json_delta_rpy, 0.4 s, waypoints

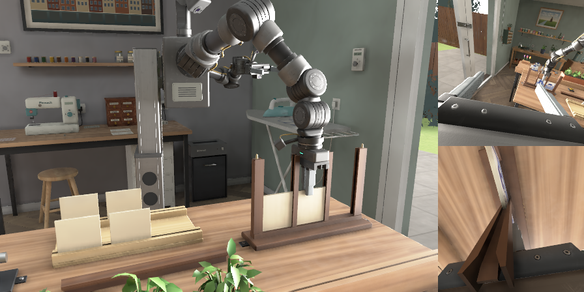R 333 -696 128, 1 0 -100, -20 98 0, 6. L 443 16 439, 44 -89 -12, -90 -44 -4, 110. Base. Camera -54 -1569 461, 16 96 -22, 99 -16 0

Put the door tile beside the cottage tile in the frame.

{"right": {"position": {"x": -0.9, "y": 0.1, "z": -0.3}, "rotation": {"roll": 0.0, "pitch": 0.1, "yaw": -0.1}, "grip": 0.40}, "left": {"position": {"x": -0.3, "y": 0.3, "z": 0.1}}}
